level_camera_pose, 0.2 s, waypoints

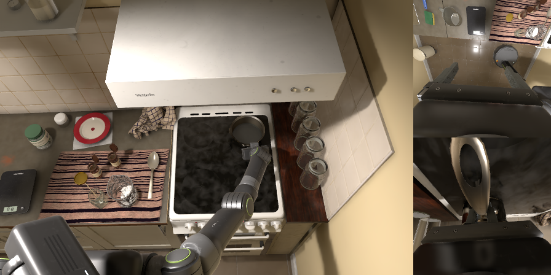R 137 1346 723, -9 79 60, -99 -1 -14, 17. L -902 756 411, 0 100 0, 100 0 1, 110. Camera 2293, -5 86 51, 100 5 0
R534836431491579560401499486017 L274689353500600500600500501110

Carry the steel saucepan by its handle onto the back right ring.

R534837430491579561401500486050
